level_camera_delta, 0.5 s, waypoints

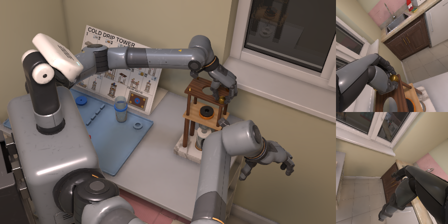R 285 977 733, 0 100 0, 92 0 40, 96, tips 17 -13 122, 29 106 123, 6 107 125, -18 107 121. L 234 1155 1184, 0 100 2, -97 0 25, 16, tips 17 -30 124, 25 -64 125, 6 -62 125, -13 -40 60. Base. Camera 2315, 2 72 69, 100 -3 0

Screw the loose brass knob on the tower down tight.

R500500500 L501500500500611501486t501489497i499508498m500506498r500499497 B500500500
